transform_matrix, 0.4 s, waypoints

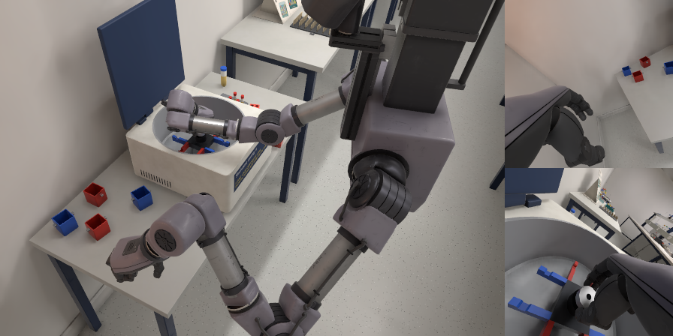R 599 -329 172, 0 0 -100, -40 -91 0, 36, tips 16 21 125, 23 72 125, 5 73 126, -12 43 56, -28 40 51. L 505 401 399, 0 0 -100, -100 0 0, 55, tips 15 -12 124, 24 -82 125, 5 -82 125, -11 -40 66, -27 -37 59. Base. Camera 213 812 1183, 11 -69 -71, -98 -19 4
right matrix: 0.915 -0.405 -0.003 0.599 -0.405 -0.915 0.005 -0.329 -0.005 -0.003 -1.000 0.172; gripper: 0.036; thumb: 0.016 0.021 0.125; index: 0.023 0.072 0.125; middle: 0.005 0.073 0.126; ring: -0.012 0.043 0.056; little: -0.028 0.040 0.051
left matrix: 0.003 -1.000 -0.003 0.505 -1.000 -0.003 0.001 0.401 -0.001 0.003 -1.000 0.399; gripper: 0.055; thumb: 0.015 -0.012 0.124; index: 0.024 -0.082 0.125; middle: 0.005 -0.082 0.125; ring: -0.011 -0.040 0.066; little: -0.027 -0.037 0.059
base: 0.000 0.000 0.000

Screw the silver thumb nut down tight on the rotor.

right matrix: 0.919 0.395 0.000 0.597 0.395 -0.919 0.002 -0.328 0.001 -0.002 -1.000 0.171; gripper: 0.047; thumb: 0.016 0.016 0.124; index: 0.024 0.079 0.125; middle: 0.005 0.079 0.125; ring: -0.012 0.041 0.061; little: -0.028 0.039 0.055
left thumb: 0.014 -0.012 0.124
